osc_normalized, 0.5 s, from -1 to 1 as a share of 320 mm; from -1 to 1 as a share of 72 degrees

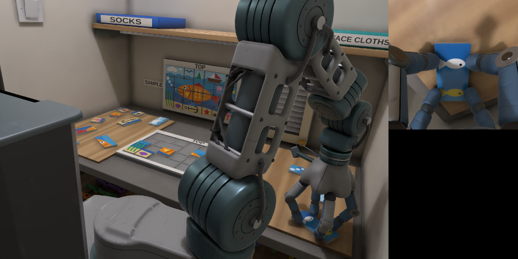R 352 -301 30, 0 0 -100, 25 -97 0, 56, tips 0 -39 156, 36 0 156, 0 36 156, -38 0 156. Base. Camera -268 -282 455, 83 42 -37, 47 -88 6

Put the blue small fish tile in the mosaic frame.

[0.010, 0.021, 0.071, 0.000, 0.000, 0.056, 0.49, 0.000, 0.005, 0.000, -0.003, 0.000, -0.001, 0.000, -0.003, -0.003, 0.005, 0.000, -0.003, 0.000, 0.000, 0.000]
